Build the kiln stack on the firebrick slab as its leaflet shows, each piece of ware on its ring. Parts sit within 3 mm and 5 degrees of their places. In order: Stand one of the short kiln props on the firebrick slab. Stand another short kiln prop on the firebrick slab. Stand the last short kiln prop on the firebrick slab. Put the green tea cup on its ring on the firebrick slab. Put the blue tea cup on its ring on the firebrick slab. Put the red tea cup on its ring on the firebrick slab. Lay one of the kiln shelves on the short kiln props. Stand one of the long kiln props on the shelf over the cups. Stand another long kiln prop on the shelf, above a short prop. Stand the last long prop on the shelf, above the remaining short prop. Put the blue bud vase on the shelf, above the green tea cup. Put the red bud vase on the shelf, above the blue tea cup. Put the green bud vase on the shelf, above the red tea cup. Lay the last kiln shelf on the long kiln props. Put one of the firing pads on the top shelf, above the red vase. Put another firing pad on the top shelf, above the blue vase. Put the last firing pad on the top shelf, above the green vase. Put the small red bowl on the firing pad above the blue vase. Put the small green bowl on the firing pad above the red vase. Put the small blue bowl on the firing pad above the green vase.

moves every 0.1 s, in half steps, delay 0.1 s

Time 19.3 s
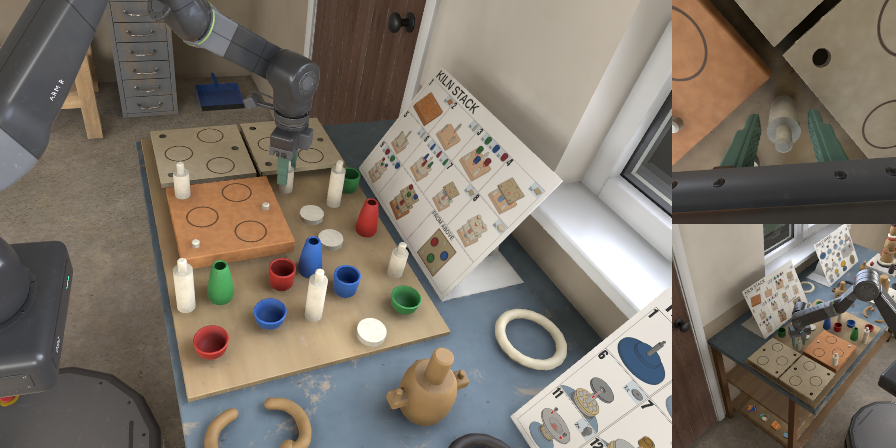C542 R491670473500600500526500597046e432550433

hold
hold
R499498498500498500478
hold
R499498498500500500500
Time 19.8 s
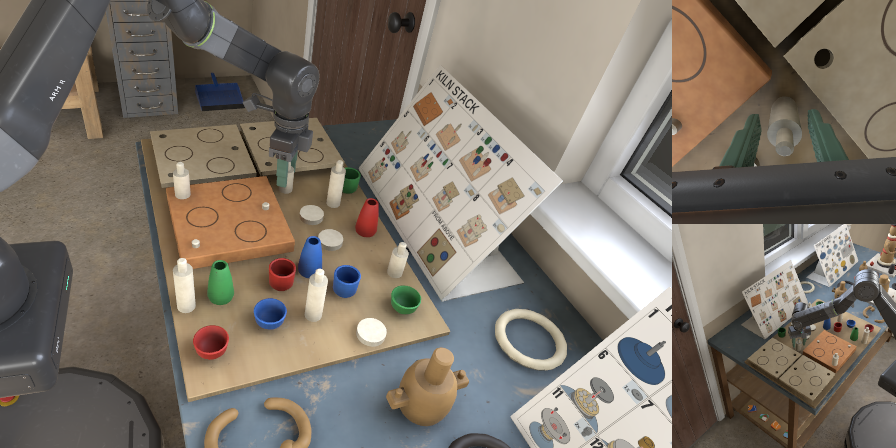C542 R491670473500600500526500597046e433551434

hold
hold
hold
hold
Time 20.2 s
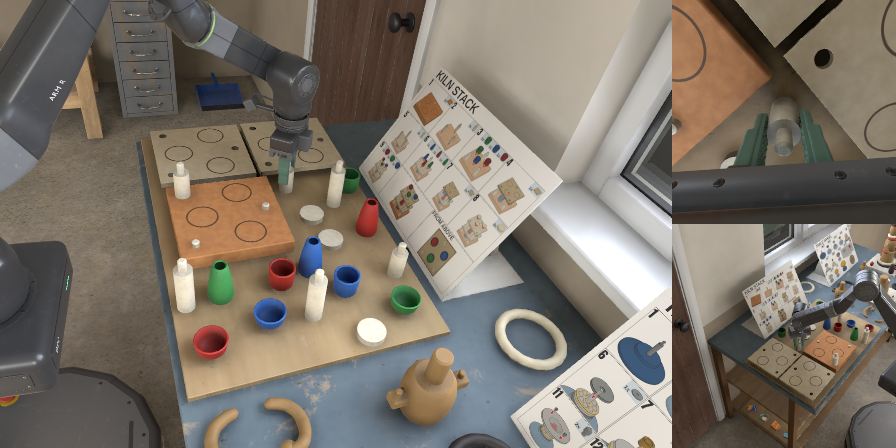C542 R491670473500600500526500597029e433551434

R499498498500500500494
R499492498
R499484498
R498468492
R494450482
R488442463
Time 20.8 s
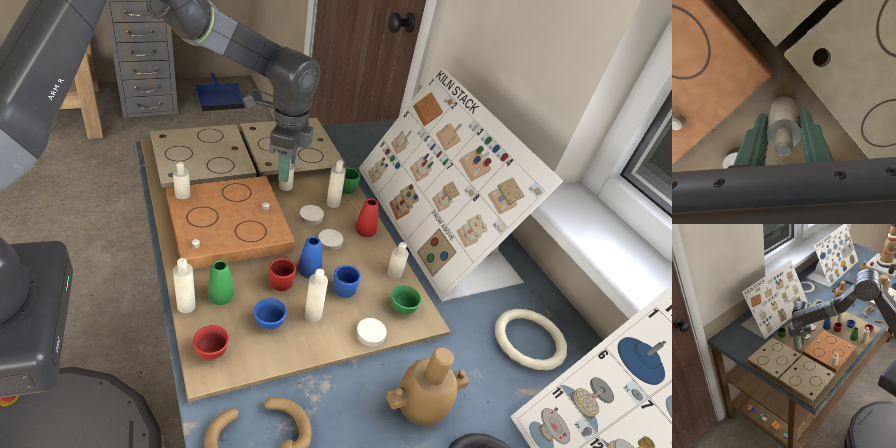C542 R491667473500600500526500597029e432549432

R479448440
R476464424
R474480416
R475492422
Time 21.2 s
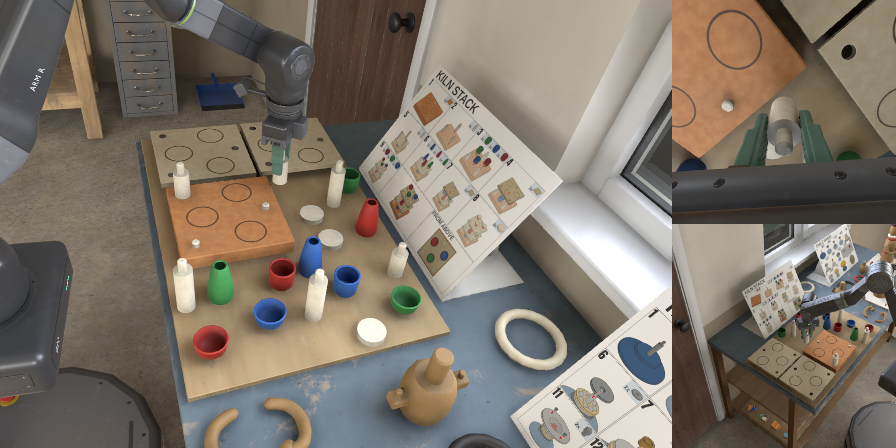C542 R487657461500600500526500597029e426539423

R478500434
R485508455
R492512479
R496510493
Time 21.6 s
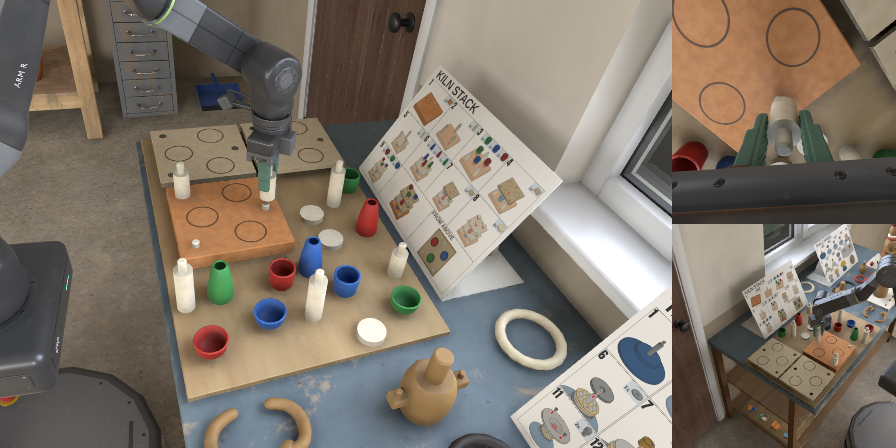C542 R482657448500600500526500597029e423534416

hold
R499500498
hold
hold
R499500498
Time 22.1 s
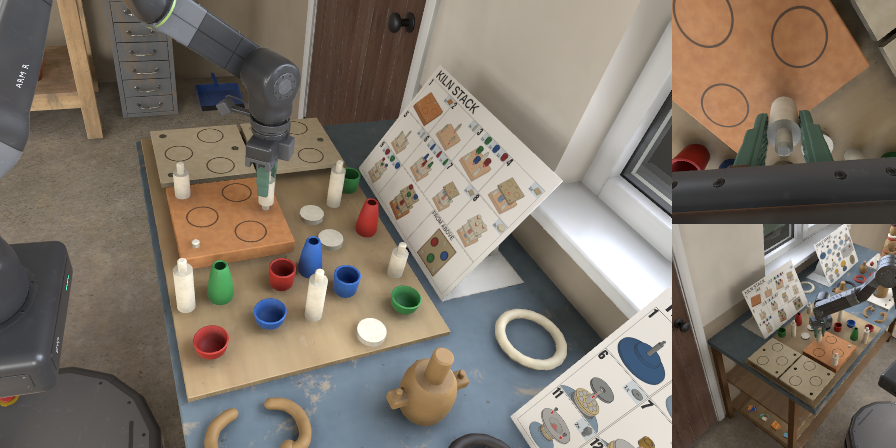C542 R482659447499600500526500597029e424535416

R499504498
R497508499
R497512499
R499512498
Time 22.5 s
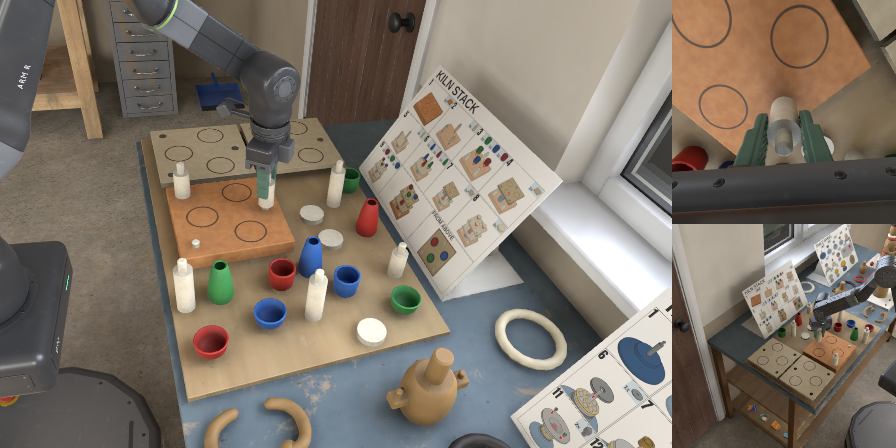C542 R482660447499600500526500597029e425535417

R499510498
R499506498
R497504499500500500514
hold
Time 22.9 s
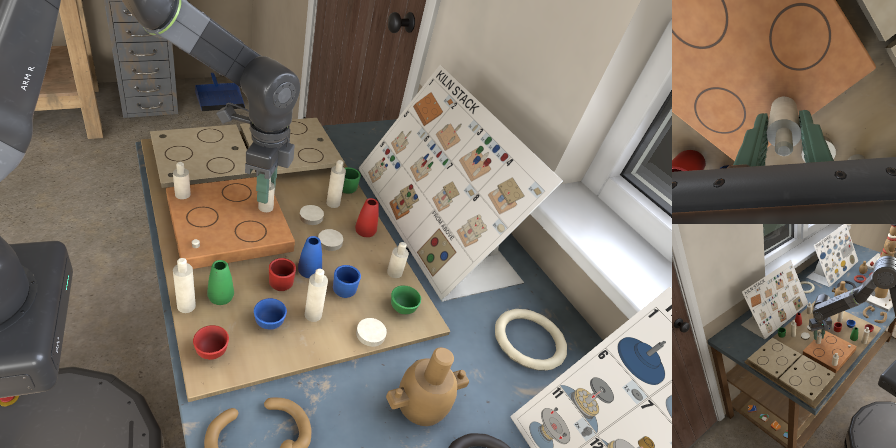C542 R482663447499600500526500597029e426537418

hold
hold
R498496497
R500486496
R504474495
